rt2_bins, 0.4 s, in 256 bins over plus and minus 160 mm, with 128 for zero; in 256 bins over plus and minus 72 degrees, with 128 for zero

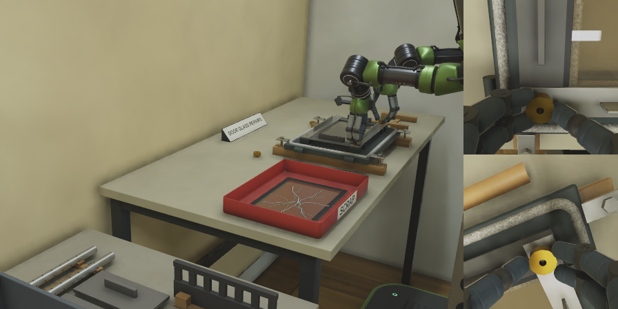R 283 -154 98, -1 0 -100, -96 28 1, 21, tips 0 -19 144, 12 18 146, -12 19 146. L 277 142 92, 0 1 -100, -9 -100 -1, 13, tips 0 17 143, 12 -14 145, -12 -11 145. Base. Camera -204 1729 578, 48 -81 -32, -86 -52 2

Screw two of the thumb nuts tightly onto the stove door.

0 128 128 122 128 128 128 180 128 124 128 128 131 128 128 131 129 128 128 127 130 127 148 255 128 128 128 128 129 128 128 127 129 128 128 128
